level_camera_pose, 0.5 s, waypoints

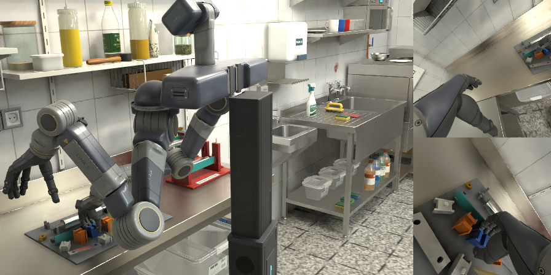R -440 726 1467, 13 98 13, -83 3 55, 38, tips 15 20 124, 21 73 125, 4 73 125, -12 74 122, -28 76 109. L -431 405 1008, 0 100 0, 90 0 -43, 96, tips 15 12 123, 21 -106 124, 4 -106 125, -13 -107 122, -28 -104 102. Base. Camera 768, -1 26 97, 100 3 0
R390682617513598513417503555038t500500500i500500500m500500500r500500500l500500500 L392601502500600500590500457096t500500500i500500500m500500500r500500500l500500500 B500500500

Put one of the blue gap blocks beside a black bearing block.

R390682617512598513416503554023t501510500i500491500m500490500
